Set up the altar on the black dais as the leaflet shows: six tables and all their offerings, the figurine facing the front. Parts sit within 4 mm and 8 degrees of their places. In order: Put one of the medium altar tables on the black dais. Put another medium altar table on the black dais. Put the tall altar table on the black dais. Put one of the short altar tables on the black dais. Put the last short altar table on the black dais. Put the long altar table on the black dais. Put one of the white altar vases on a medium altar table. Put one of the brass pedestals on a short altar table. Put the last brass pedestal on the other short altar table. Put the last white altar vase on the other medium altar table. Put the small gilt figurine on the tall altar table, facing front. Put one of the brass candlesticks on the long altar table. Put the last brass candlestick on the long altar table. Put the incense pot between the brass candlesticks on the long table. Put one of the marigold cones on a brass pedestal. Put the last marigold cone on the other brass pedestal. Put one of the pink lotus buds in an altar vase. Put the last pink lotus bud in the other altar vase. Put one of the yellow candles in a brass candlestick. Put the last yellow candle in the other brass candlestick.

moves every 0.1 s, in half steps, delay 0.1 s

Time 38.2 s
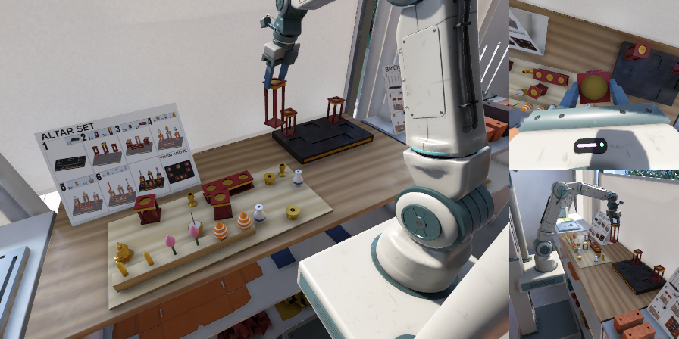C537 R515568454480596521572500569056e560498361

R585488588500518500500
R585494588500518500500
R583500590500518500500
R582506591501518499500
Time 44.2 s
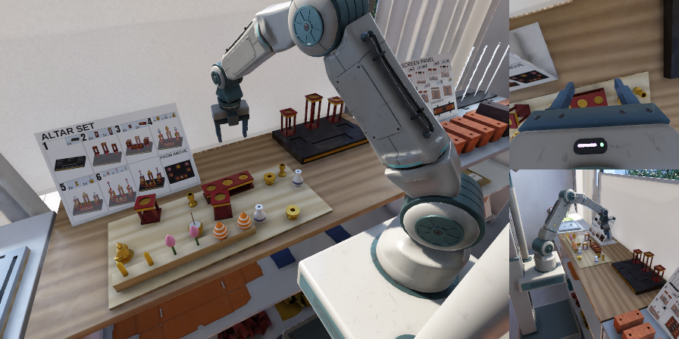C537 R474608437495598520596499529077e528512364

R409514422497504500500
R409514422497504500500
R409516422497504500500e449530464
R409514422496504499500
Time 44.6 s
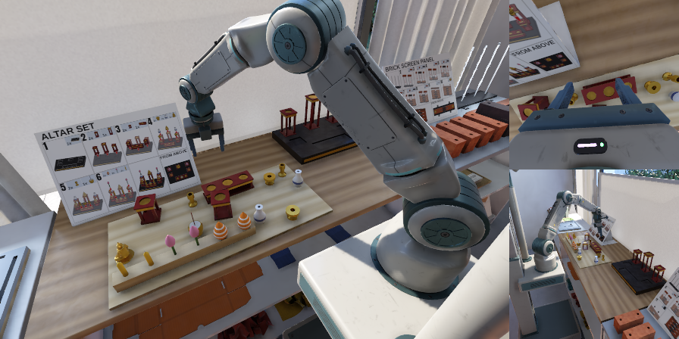C537 R455611421496598518597500526080e519517357

R407514421497504500500
R410514423497504500500
R410516423497504500500
R409516422497504500503
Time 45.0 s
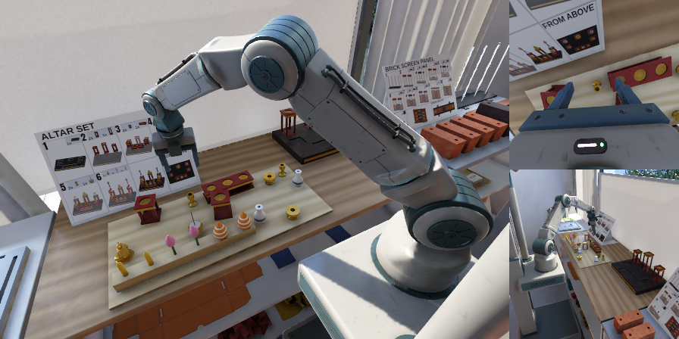C537 R437614405497599517597499523080e509524350

R409516422497504500500
R413518426497504500500
R423524436497504500500
R437526450
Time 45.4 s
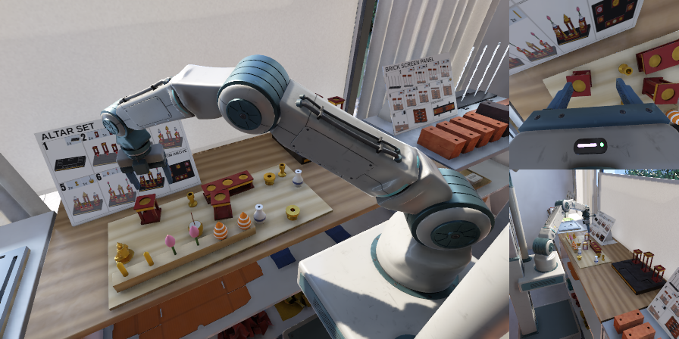C537 R418618390498599515598499520083e498536346

R461526471
R483522489500500500500
R497514500
R500506503
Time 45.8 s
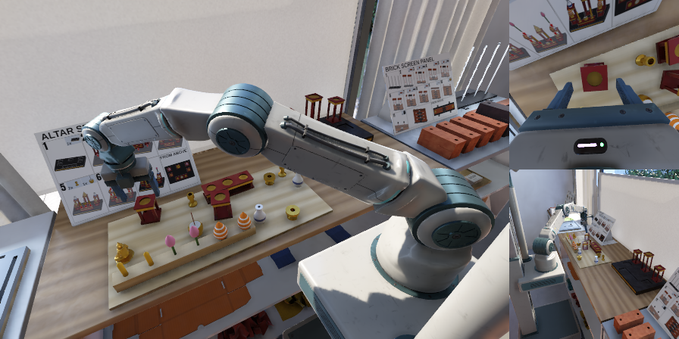C537 R411623385499599515598499519083e493546344

hold
hold
hold
R503510503499500501495
R503522506
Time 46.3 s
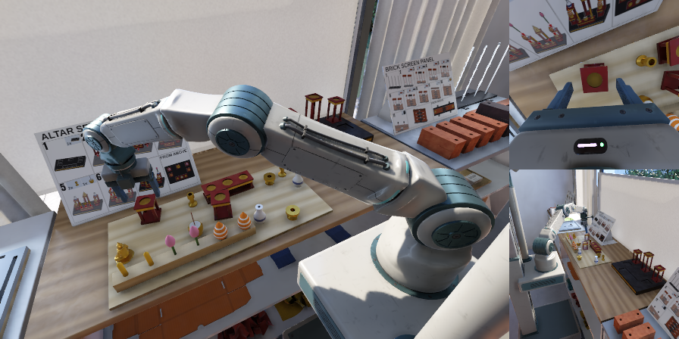C537 R411623385498599515598499519083e493547345

R501532507
R500534506501500501495
R499528504
R500518503500500500495
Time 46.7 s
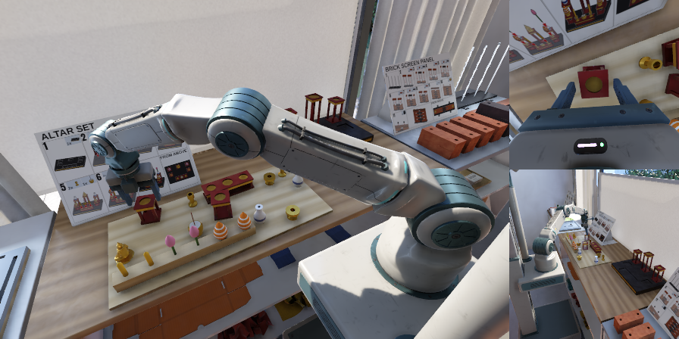C537 R412629386498599514598500519073e492548345

hold
R501502501500500500496
hold
R500500500500500500495
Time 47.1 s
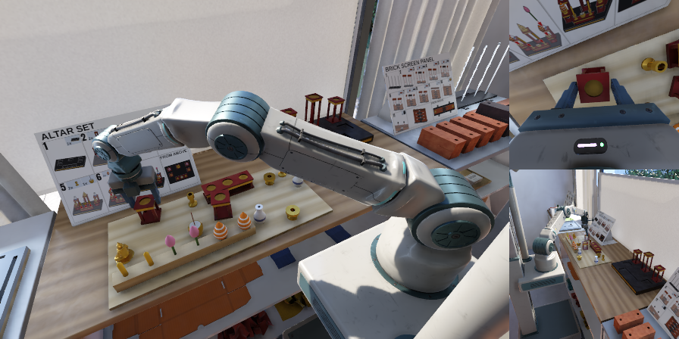C537 R412631387498599514598500519064e492550346

hold
R500500500500500500495
hold
R500498500500500500495
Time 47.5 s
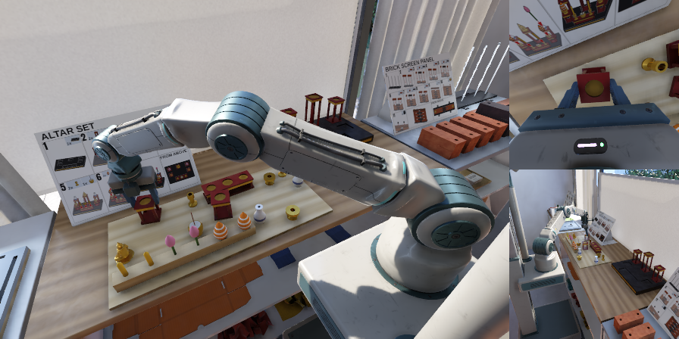C537 R411632387498599514598500519056e492550346

hold
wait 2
R501482499
R504462501
R514438508
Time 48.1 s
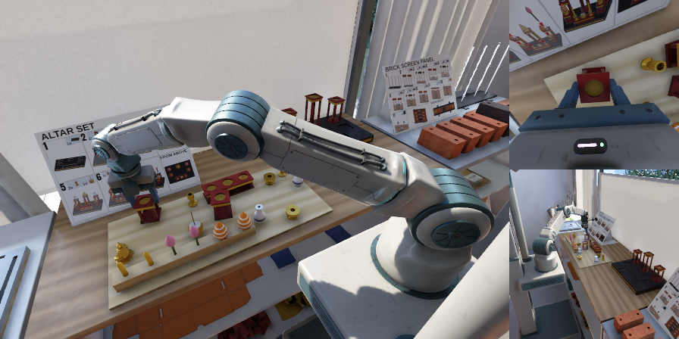C537 R411629386498599514598500519055e492549346

R529428519
R556436538500498500500
R580454553500496500500
R596474562
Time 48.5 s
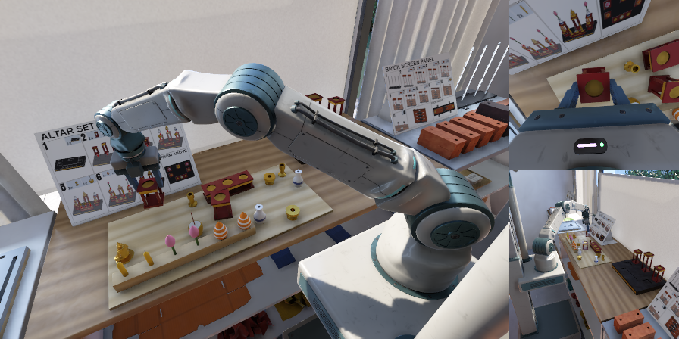C537 R419617392497599514598500520055e497539346

R600484564500496500500
R601492565
R600494567501496499500
R598498565500496497500
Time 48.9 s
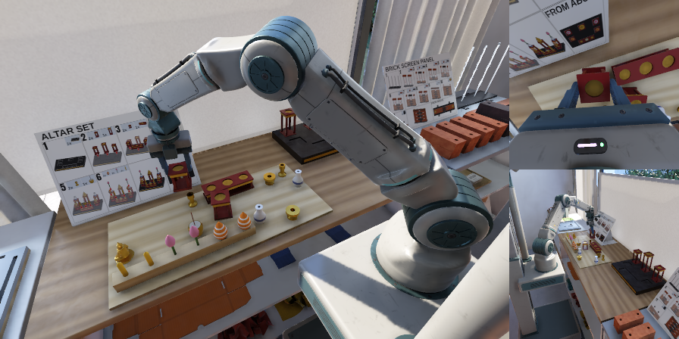C537 R439614404496599514598500522055e508524350

R598498565499496499500e544464521
R601498565500496500500e546466522
R601498565
R600500564500496500500
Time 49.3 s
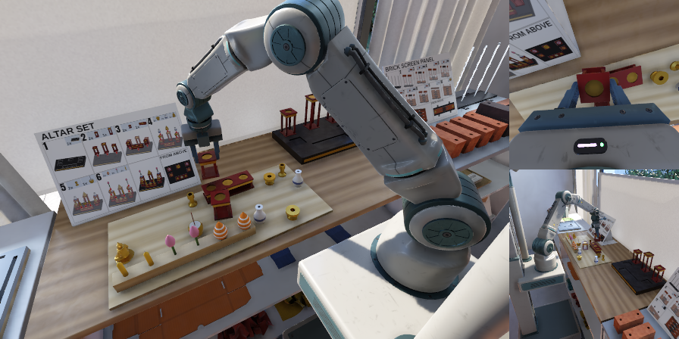C537 R459614418496599514597500525055e518516355

R598500565
R598498565500496500500
R600498567
R600498567501496499500
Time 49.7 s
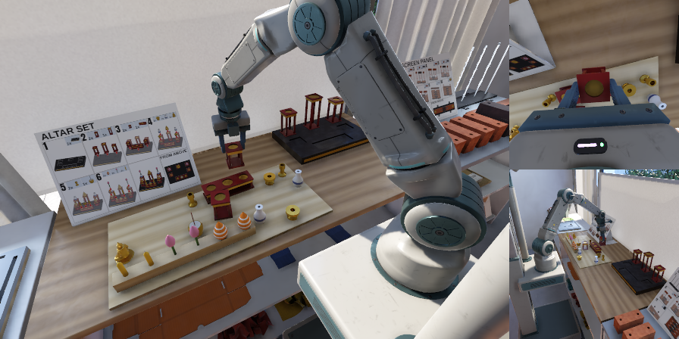C537 R479614431496599514596500528055e528512361

R601500565
R598500565501496499500
R600498564
R600498567500496500500
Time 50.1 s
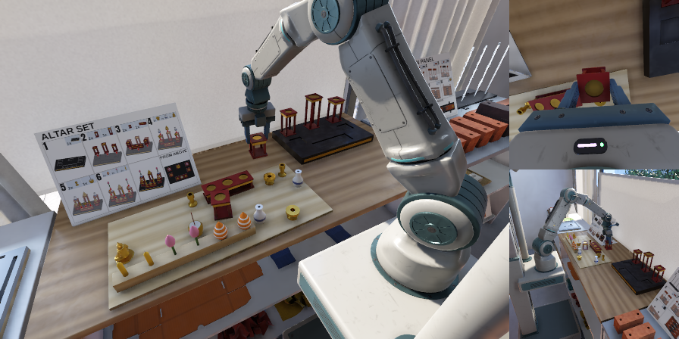C537 R500614444496599514595500530055e536509368

R601498565
R598500565500496500500
R600500564
R600500564500496500500
